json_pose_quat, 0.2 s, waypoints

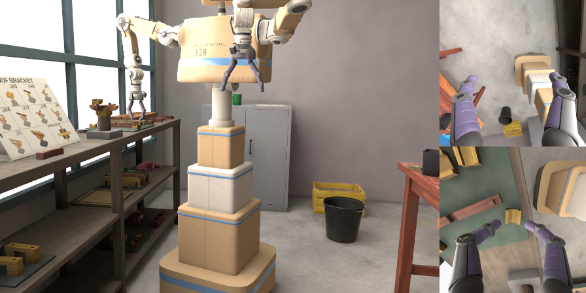R 3 -521 889, 0 0 -100, 3 100 0, 42, tips 0 -29 146, 0 29 147. L 410 273 1066, 0 0 -100, 0 -100 0, 126, tips 0 75 146, 0 -74 147. Base. Camera 1616 779 1078, -89 -43 -17, -44 90 1
{"right": {"position": [0.003, -0.521, 0.889], "rotation": [0.002, 0.017, 1.000, 0.001], "gripper": 0.042, "thumb": [0.000, -0.029, 0.146], "index": [0.000, 0.029, 0.147]}, "left": {"position": [0.410, 0.273, 1.066], "rotation": [0.001, 1.000, 0.001, 0.000], "gripper": 0.126, "thumb": [0.000, 0.075, 0.146], "index": [0.000, -0.074, 0.147]}, "base": [0.000, 0.000, 0.000]}

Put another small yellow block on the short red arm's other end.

{"right": {"position": [0.004, -0.521, 0.873], "rotation": [0.002, 0.021, 1.000, 0.001], "index": [0.000, 0.030, 0.147]}}
